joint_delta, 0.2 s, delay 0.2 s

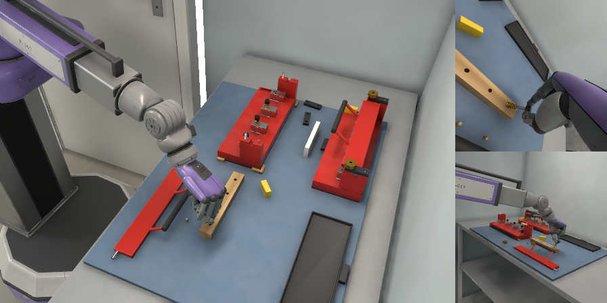R joints 10 81 102 -12 -42 -9, 728 -149 82, 0 -31 -95, 100 -1 0, 0, tips 15 39 122, 15 64 122, 7 33 72, -8 29 66, -17 31 58. Torso joints 668. Base. Camera 1029 -627 820, -33 64 -69, 89 46 0

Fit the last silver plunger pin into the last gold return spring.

R421475498182483677500t501510496i502490498m500500499r500500497l501500500 B500500500
